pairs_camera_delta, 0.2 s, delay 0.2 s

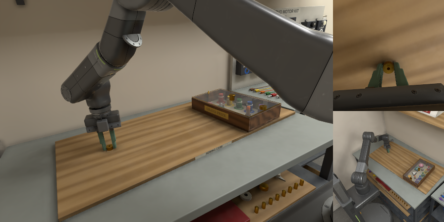R -205 123 685, 9 92 37, 97 -17 18, 24. Base. Camera 381, -9 -92 -38

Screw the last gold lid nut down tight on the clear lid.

position x=+8 y=-19 z=+2 rotation rx=-0.2 ry=-3.3 rz=-1.0 grip=-6 | base forward=+0 left=+0 turn_left=+0.0
